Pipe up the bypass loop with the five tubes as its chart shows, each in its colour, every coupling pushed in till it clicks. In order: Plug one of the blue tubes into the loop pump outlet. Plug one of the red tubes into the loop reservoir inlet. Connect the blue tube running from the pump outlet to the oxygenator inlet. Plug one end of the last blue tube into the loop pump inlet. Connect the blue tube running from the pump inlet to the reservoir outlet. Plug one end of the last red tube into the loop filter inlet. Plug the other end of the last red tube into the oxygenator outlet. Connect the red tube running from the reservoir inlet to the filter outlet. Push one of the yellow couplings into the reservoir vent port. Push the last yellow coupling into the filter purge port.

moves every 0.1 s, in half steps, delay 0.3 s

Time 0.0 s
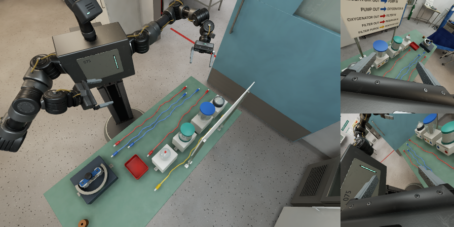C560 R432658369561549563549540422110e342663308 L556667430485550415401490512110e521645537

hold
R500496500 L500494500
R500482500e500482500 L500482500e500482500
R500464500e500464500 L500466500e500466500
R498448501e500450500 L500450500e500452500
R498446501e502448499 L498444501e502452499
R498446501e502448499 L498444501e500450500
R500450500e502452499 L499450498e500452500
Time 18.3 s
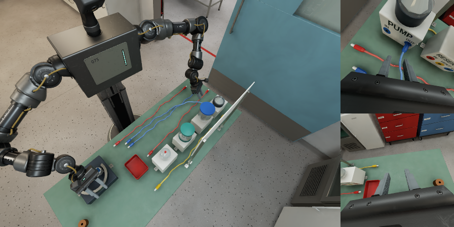C560 R432712261559567455440500420040e326667296 L574750433549584477463496407033e555651501

L454510545495460494500
L453512546496458493500
L454512550496458493500
L457510551496460493500e491530505
L461510555496460493500e481532515
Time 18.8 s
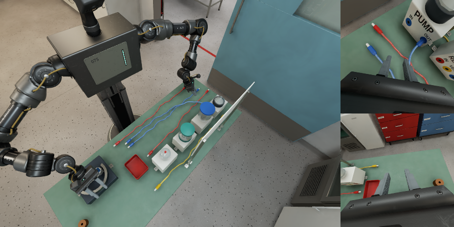C560 R432712261559567455440500420040e326667296 L564752443557582491495493400033e555655500

L461510561497458494500e481530515
L464508558497458494500
L465508559499458493500
L465508557499460493500
L470506550500466494500
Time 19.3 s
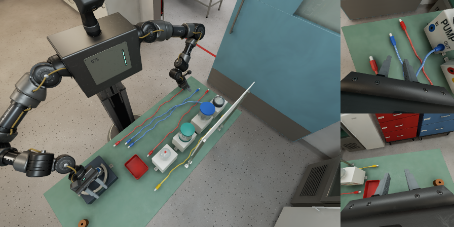C560 R432712261559567455440500420040e326666296 L554754456561579508528489405033e552661502

L474506540500474497500
L483504526500482497500
L492502512
hold
hold
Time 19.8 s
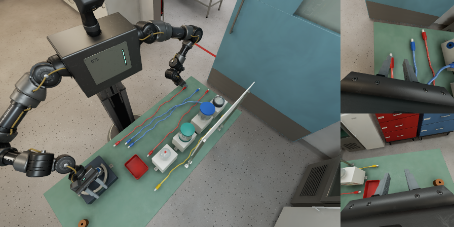C560 R432712261559567455440500420040e326667296 L547755467560577524551487415033e550665503

hold
hold
L503514500
L504530499
L504542499
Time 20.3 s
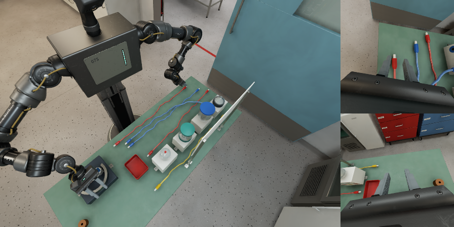C560 R432712261559567455440500420040e326666296 L546756468559576526554486417033e549666503

L504544499
L503542500
L501536499
L500522500
hold
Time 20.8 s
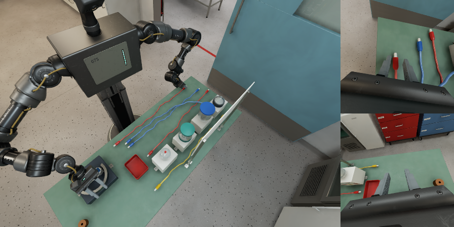C560 R432712261559567455440500420040e326666296 L547764468560576526554486417033e548672501

hold
L500500500500500500468
hold
hold
hold
hold
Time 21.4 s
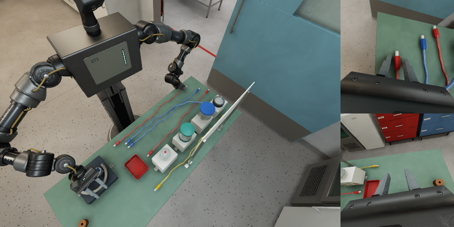C560 R432712261559567455440500420040e326666296 L547767468560576526554486417024e548673500

hold
L500476497
L499452493499502501500
L500436476500514506500
L499436455501526510500
L501450436501536513500
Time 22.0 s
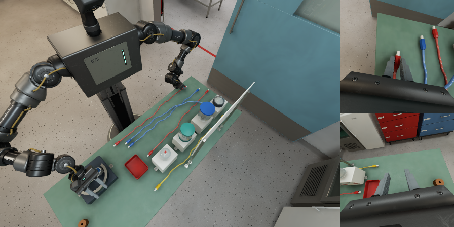C560 R432712261559567455440500420040e326666296 L547763467559576526554486417017e548671501

L503464429502540514500
L509480427502544511500e509492492
L517486424503544506500
L526492422503544500500
L530496421503544497500
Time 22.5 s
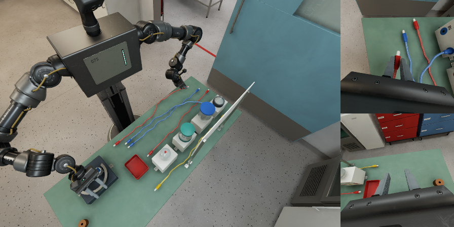C560 R432712261559567455440500420040e326667296 L548753454557582511531492405017e550665503

L532500419503544497500
L532500422502544496500e501514486
L528500433502538496500e493522495
L524498443502532496500e485520511
L520500451502530496500e485516511
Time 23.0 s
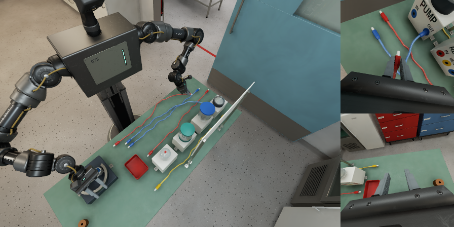C560 R432712261559567455440500420040e326667296 L554752436558581493496494400017e552667499

L516500453502532496500
L511504449502538496500
L506504448502542496500
L501506450502544496500
L495506456503544497500
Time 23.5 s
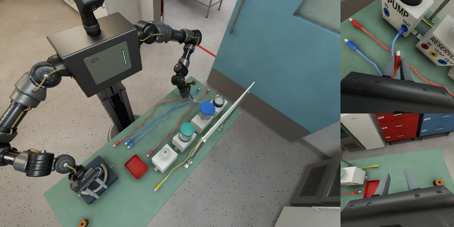C560 R432712261559567455440500420040e326666296 L558752425558579480472496404017e550671499

L492508461503544497500
L499516460503540497500
L507526458500534497500
L519528456499522499500
L527524462
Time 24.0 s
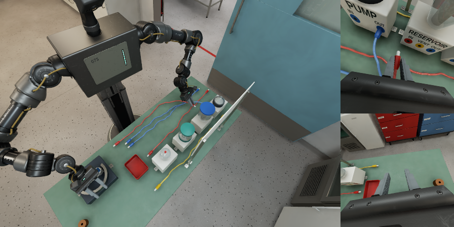C560 R432712261559567455440500420040e326667296 L558754414550578463441499420017e551671498

L524516476
L513508488
hold
L500500500
hold
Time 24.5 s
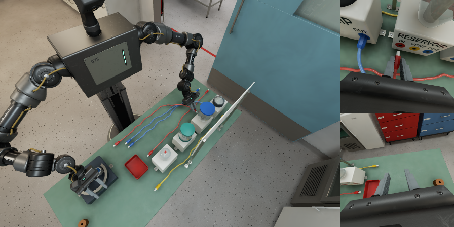C560 R432712261559567455440500420040e326667296 L563759405545578456431500428017e552674493

hold
L505500493503504500500
L509498489
L512498486
L512500486500502500500
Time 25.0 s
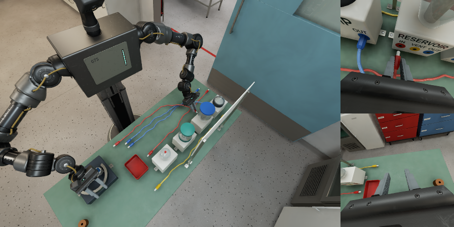C560 R432712261559567455440500420040e326667296 L563760405545578456431500428017e552674493

L512500486
L516500485
L525498477496500501500
L532498470491500505500
L535498468484500512500
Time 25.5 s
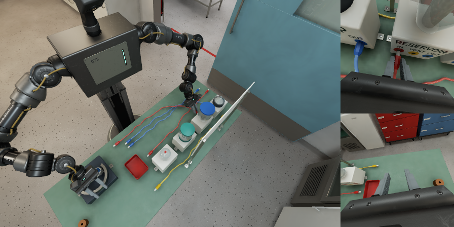C560 R432712261559567455440500420040e326667296 L566759402544578456429501429017e553674490

L534496469481498512500
L534498469490498495500
R505504493 L531498469502498482500
L527498473499498490500
L524498476488498508500
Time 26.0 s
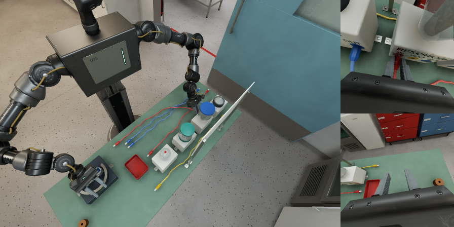C560 R431712262560566455440500420040e327667296 L568760400538579451429491430017e553674490

L518498484490498507500
L509498492500498492500
L502498496508500482500
R504504496 L499498499508500485500
R503502497 L497498500
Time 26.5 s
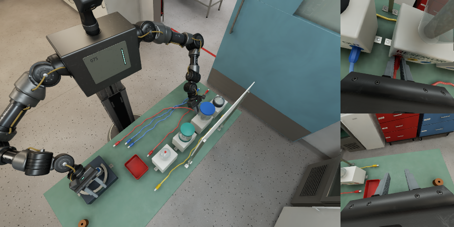C560 R431712262560566455440500420040e326666296 L569760399538579452429491430017e554673490

hold
R503500500 L499498501
hold
R501500501
L499498501501500499500
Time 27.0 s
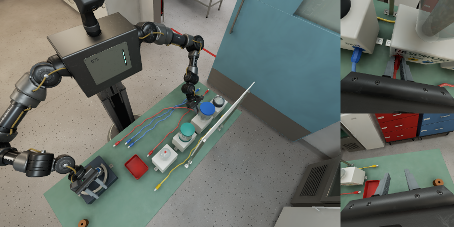C560 R431712261559567455439500420040e326667296 L569760399544578456429500429017e553675489

hold
hold
hold
R497500500 L500498500500500500516
L501498499
hold
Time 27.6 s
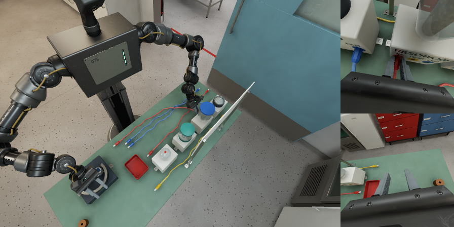C560 R432712261559567455439500420040e327667296 L569760399544578456429500429017e553675489

L500496500
R500500500 L494478505
L486458508500502500500
L466438504500510500500
L442436493503520500504
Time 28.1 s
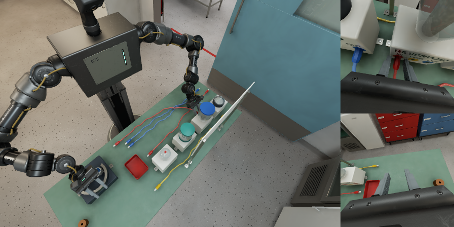C560 R432712261559567455440500420040e327667296 L569759399544578456429500429033e553674489

L423452475504530502500
L414478459504538502500
L412494448503542503500
L409498445503544503500e504524463
L406498445501542501500e506526454
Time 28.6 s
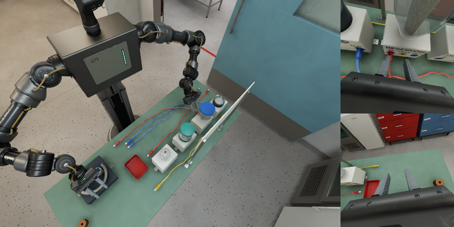C560 R432712262559567455440500420040e327667296 L557747398538579452420501440037e555670490

L399496443501542501500e505532446
L392498442501542501500e501538436
L387496439503542503500
L384496438501540501500
L385494440501536501500
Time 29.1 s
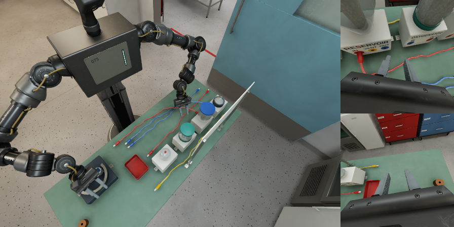C560 R432712262559567455440500420040e327667296 L535746385519580443405501470037e556677480

L385494443501532501500
L385494443501530501500
L383498444503528500500
L383502447501528499500
L383506447500528500500
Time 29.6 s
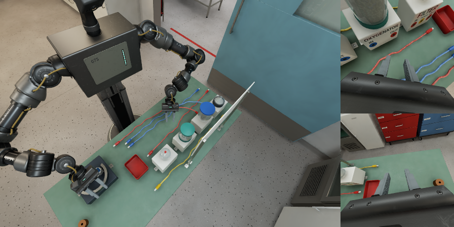C560 R432712261559567455440500420040e327667296 L508745371500581442400500499037e554687457

L382512451501528501500e454532390
L380516452501528501500
L380520455500528500500
L383526458500528500500
L383530461500528500500
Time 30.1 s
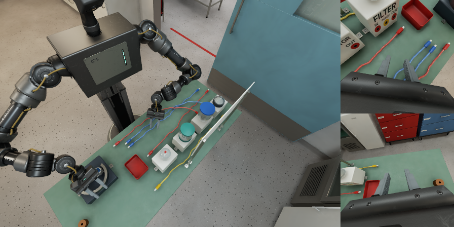C560 R432712261559567455439500420040e327667296 L481746359487582444402500522037e544695431

L385532464503528500500
L391534467501526501500
L409528472500520500500
L433522480500516500500
L461510490
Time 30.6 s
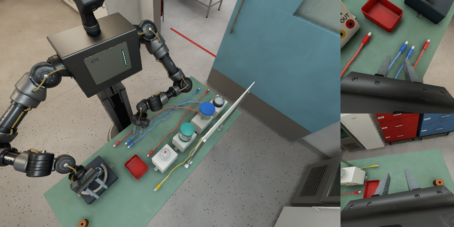C560 R432712261559567455439500420040e327667296 L454753349475582449410500543037e527703414

L483506496
hold
hold
hold
hold
